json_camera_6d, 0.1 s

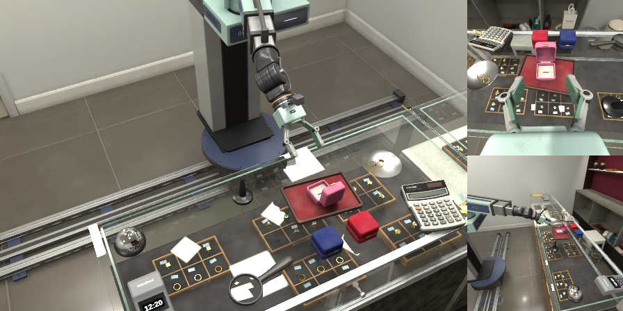R 205 -17 1307, 43 89 -16, -87 37 -33, 75. Camera 1049, -3 -70 -71
{"arm": {"position": [0.205, -0.017, 1.307], "rotation": [0.233, -0.276, -0.932, -0.871, 0.366, -0.327], "gripper": 0.075}}

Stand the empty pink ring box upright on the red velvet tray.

{"arm": {"position": [0.200, -0.030, 1.303], "rotation": [0.250, -0.237, -0.939, -0.871, 0.368, -0.325], "gripper": 0.075}}
